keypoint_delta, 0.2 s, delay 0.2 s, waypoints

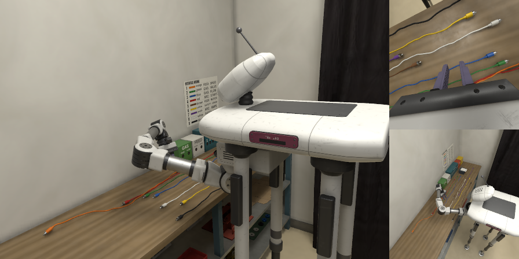R -152 551 1343, 29 91 -31, -73 0 -68, 26. Base. Camera 668, -2 26 97, 100 7 0

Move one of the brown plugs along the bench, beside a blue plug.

R549500535482499470466499493 B500500500
